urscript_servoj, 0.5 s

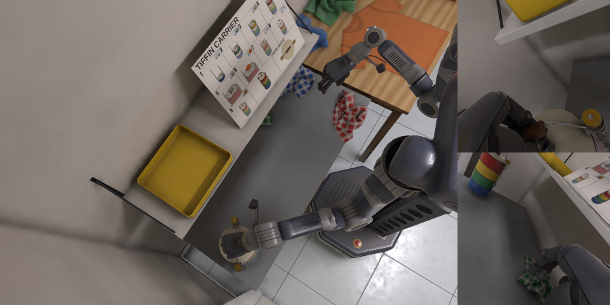R joints -11 -3 27 104 49 -86 -73, 395 -141 263, 11 18 -98, 48 85 21, 59, tips 15 10 124, 24 84 125, 7 84 125, -10 40 66, -21 40 60. L joints 69 19 -17 93 11 -74 -8, 377 563 288, 0 0 -100, -74 -67 0, 0, tips 16 -46 122, 24 -50 125, 5 -38 117, -10 -43 56, -22 -42 51. Torso joints 842. Base. Camera 207 579 1484, 29 -21 -93, -82 -55 -13
servoj([-0.1970, -0.0458, 0.4721, 1.8068, 0.8465, -1.5082, -1.2663]) # right
rq_move(99) # right
set_thumb([0.015, 0.010, 0.124]) # right
set_index([0.024, 0.084, 0.125]) # right
set_middle([0.007, 0.084, 0.125]) # right
set_ring([-0.010, 0.040, 0.066]) # right
set_little([-0.021, 0.040, 0.060]) # right
servoj([1.2020, 0.3298, -0.3018, 1.6166, 0.1980, -1.2863, -0.1444]) # left
rq_move(255) # left
set_thumb([0.016, -0.046, 0.122]) # left
set_index([0.024, -0.050, 0.125]) # left
set_middle([0.005, -0.038, 0.117]) # left
set_ring([-0.010, -0.043, 0.056]) # left
set_little([-0.022, -0.042, 0.051]) # left
set_torso([0.842])
set_base([0.000, 0.000, 0.0000])

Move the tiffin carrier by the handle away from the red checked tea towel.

servoj([-0.1955, -0.0474, 0.4736, 1.8066, 0.8490, -1.5088, -1.2695]) # right
rq_move(98) # right
set_index([0.024, 0.083, 0.125]) # right
set_middle([0.007, 0.083, 0.125]) # right
set_ring([-0.010, 0.040, 0.065]) # right
servoj([1.2004, 0.3244, -0.3013, 1.6147, 0.1957, -1.2774, -0.1452]) # left
rq_move(254) # left
set_thumb([0.016, -0.070, 0.109]) # left
set_index([0.016, -0.026, 0.111]) # left
set_middle([0.004, -0.029, 0.109]) # left
set_ring([-0.011, -0.043, 0.056]) # left
